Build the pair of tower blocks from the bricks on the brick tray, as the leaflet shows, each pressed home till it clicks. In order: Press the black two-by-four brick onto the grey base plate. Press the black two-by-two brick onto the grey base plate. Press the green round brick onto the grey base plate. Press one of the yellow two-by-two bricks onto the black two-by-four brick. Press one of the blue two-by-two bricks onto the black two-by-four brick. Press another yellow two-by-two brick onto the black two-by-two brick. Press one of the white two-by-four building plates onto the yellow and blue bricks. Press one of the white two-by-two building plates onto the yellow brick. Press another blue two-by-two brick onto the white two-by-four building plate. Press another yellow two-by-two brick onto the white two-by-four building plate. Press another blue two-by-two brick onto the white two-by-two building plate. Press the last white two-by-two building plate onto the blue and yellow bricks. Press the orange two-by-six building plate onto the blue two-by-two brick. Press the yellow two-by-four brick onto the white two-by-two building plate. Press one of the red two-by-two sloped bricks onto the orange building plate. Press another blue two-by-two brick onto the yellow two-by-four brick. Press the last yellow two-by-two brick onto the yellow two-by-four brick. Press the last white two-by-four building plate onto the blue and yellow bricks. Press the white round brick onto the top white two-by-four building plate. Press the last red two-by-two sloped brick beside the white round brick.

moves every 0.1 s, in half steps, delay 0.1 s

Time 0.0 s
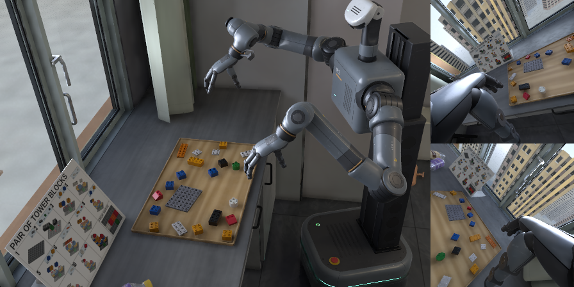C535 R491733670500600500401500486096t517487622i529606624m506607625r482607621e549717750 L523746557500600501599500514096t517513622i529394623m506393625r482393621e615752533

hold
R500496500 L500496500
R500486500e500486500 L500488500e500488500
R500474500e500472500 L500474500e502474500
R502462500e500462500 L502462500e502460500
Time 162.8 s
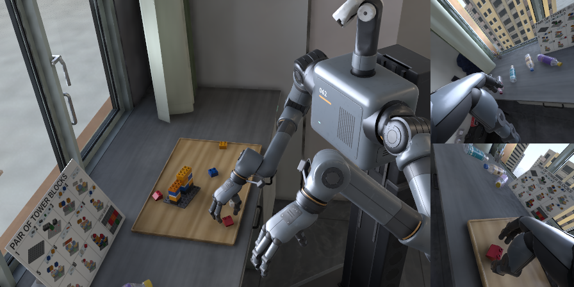C535 R490802561500600499409500459045t517515623i526577625m506577625r487540566e562741644 L521706431499600501591500541096t517513622i529394623m506393625r482393621e616712433

R499520498t500504500i500495500m500495500e497506492
R497518500500502500500t500504500i500495500m500495500e501504494
R500514500t500504500i500495500m500495500e502502496
R501510502t500504500i500495500m500495500
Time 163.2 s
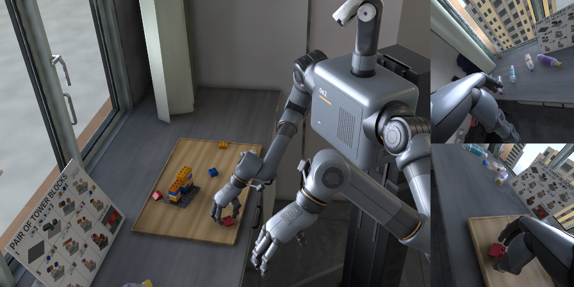C535 R489806561500600500408500461033t517521624i526571625m506571625r487540566e562741643 L521706431499600501591500541096t517513622i529394623m506393625r482393621e616712433

R500504500t500504500i500495500m500495500
Rt500499500i500498500m500499500
Rt501512498i500495499m500495498r500500499
R500498500t503526492i499489496m500489495r500500497
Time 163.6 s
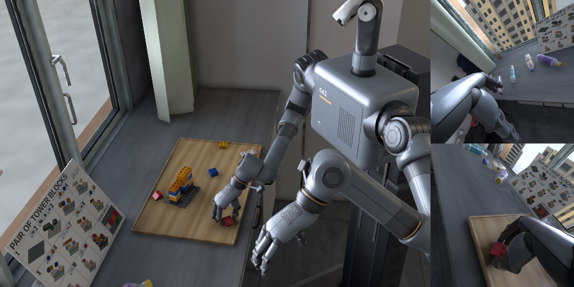C535 R489807561500600500408500461028t517522624i525567625m506567625r487540566e562742643 L521706431499600501591500541096t517513622i529394623m506393625r482393621e616712433

R492480506500504500500t504535487i499484495m500484493
R480460514500510500500i499484495r500500497
R461450525500522500500i499482494m500483493r500500497
R439450535500532500500r500500497
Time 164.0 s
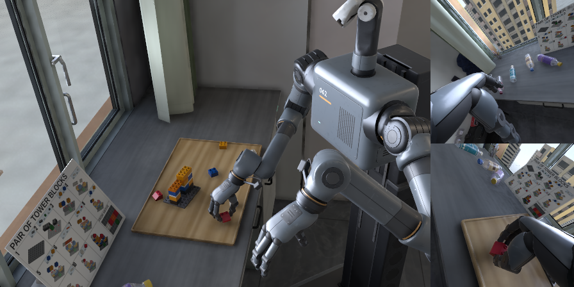C535 R485800564500600500405500469025t517525623i525567624m506567624r487540562e561741643 L521706431499600501591500541096t517513622i529394623m506393625r482393621e616712433

R430454542500538500500r500500497
R428458543500538500500
R426458545500540500500r500501497
R425460546502540499500e461510476
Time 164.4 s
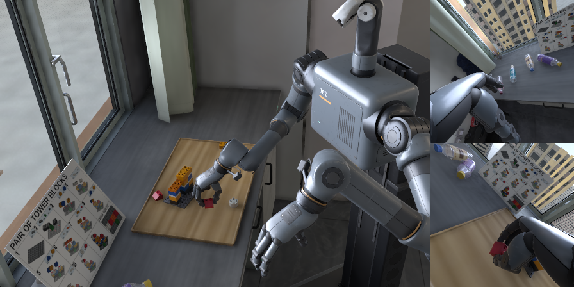C535 R470790573500600499400500497025t517525623i525567624m506567624r487541559e557744639 L521706431499600501591500541096t517513622i529394623m506393625r482393621e616712433

R425464546503540500500e456508475
R425466546501540502500r500501499e454506473
R426470545500538500500
R431474544500538500500
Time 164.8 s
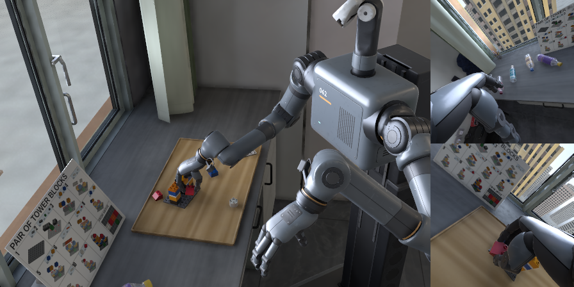C535 R453783583500600500403500526025t517525623i525567624m506567624r487542557e547745633 L521706431499600501591500541096t517513622i529394623m506393625r482393621e616712433

R439484538500534500500
R449496531501528502500
R466512524501516502500
R479522519500508500500
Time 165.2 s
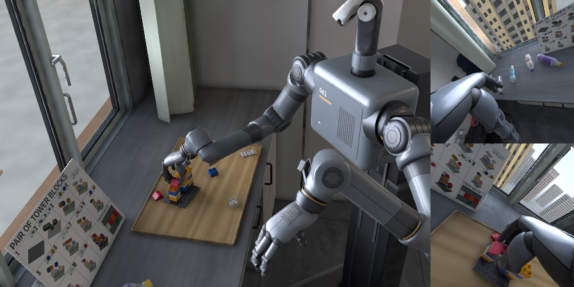C535 R442782590500600500411500545025t517525623i525567624m506567624r487542557e540745628 L521706431499600501591500541096t517513622i529394623m506393625r482393621e616712433

R491518511500502500500
hold
hold
hold
R502502496502498503500
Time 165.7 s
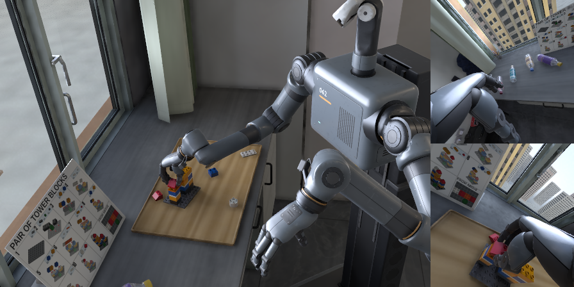C535 R441785591500600500411500546025t517525623i525567624m506567624r487542557e540745628 L521706431499600501591500541096t517513622i529394623m506393625r482393621e616712433

R502506496502496503500
R501508502
R499508506
R496508505
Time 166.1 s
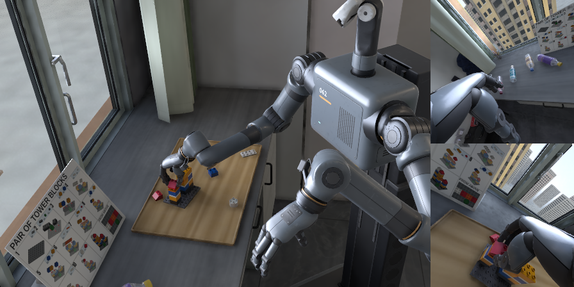C535 R441786591499600501410499544025t517525623i525567624m506567624r487542557e540745628 L521706431499600501591500541096t517513622i529394623m506393625r482393621e616712433

R496508505
R498504504501500502500
hold
hold
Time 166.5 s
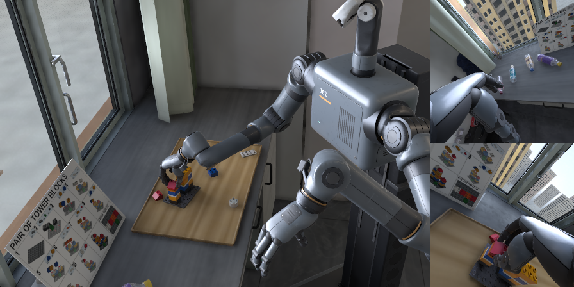C535 R441787592498600501410498544025t517525623i525567624m506567624r487542557e540745628 L521706431499600501591500541096t517513622i529394623m506393625r482393621e616712433

R503502498
R504502495
R504508495
R503514498
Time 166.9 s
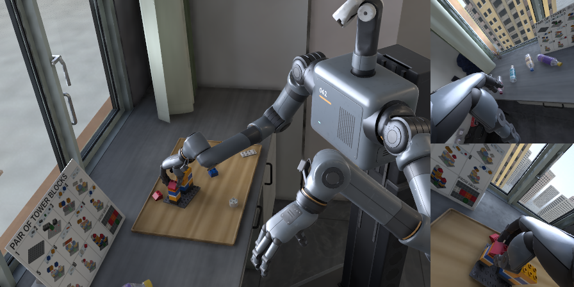C535 R441787592498600501410498544025t517525623i525567624m506567624r487542557e541746628 L521706431499600501591500541096t517513622i529394623m506393625r482393621e616712433

R503522500
R503526500
R503522500
hold
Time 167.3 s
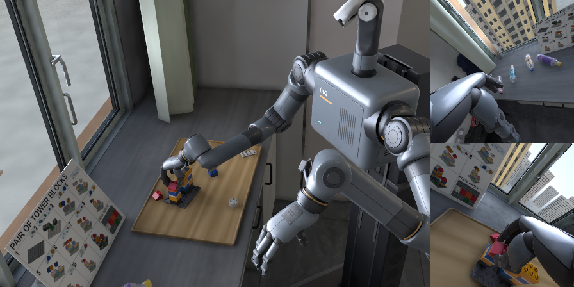C535 R441788592497600501410497544025t517526623i525567624m506567624r487542557e541746628 L521706431499600501591501541096t517513622i529394623m506393625r482393621e616712433

hold
R503514500t502525492i499486496m500487495
R502506499t501509498i500495499m500495499
R499502498t500499500i500501500m500501500
R499498498t500499500i500501500m500501500
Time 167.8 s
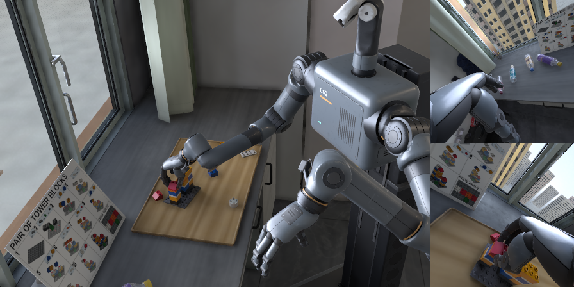C535 R441788591498600501410498544026t516524623i525568624m506568625r487542557e541746628 L521706431499600501591500541096t517513622i529394623m506393625r482393621e616712433

Rt500499500i500502500m500502500
R500494500t500499500i500502500m500502500
R504474502500502500500t500495500i501506500m500505500r500499501e497494510
R511454512500506500500t501491500i501509500m500509500r500499505
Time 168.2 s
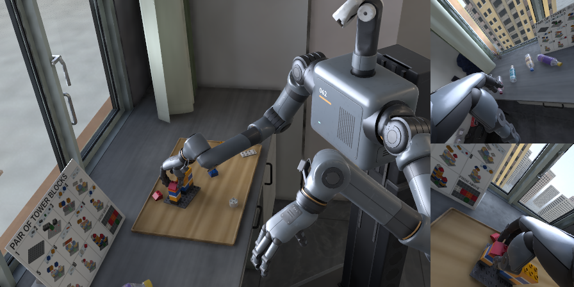C535 R441787591498600501411498545031t516522623i526571625m506570625r487542557e541745628 L521706431499600501591500541096t517513622i529394623m506393625r482393621e616712433

R532456539499518498500r500499505
R555468564499530498500t500496500r500499506
R567484578499536498500r500499505
R570496583499538498500
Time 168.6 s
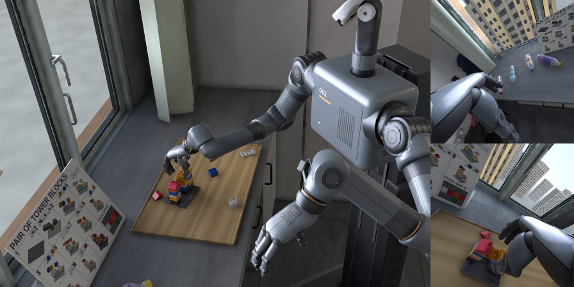C535 R450778601499600501419498558048t517514623i526579625m506579625r487540563e549746632 L521706431499600501591500541096t517513622i529394623m506393625r482393621e616712433

R572510581499540498500r500500502e568502520
R572522581502540499500
R569534581502538499500r500500501
R567546578499538498500
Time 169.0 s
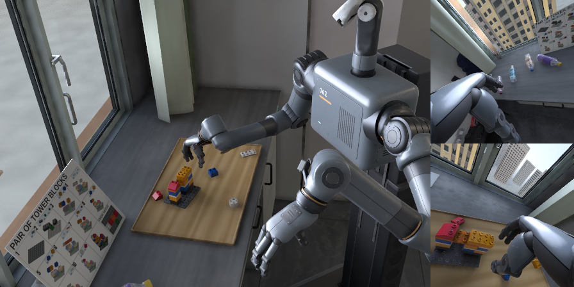C535 R465781618499600501439499579048t517514623i526579625m506579625r487540566e564746636 L521706431499600501591500541096t517513622i529394623m506393625r482393621e616712433

R555558564499530498500
R541568547499522498500e539498500
R522564528500514500500e522498499
R512554514502508499500e509500496
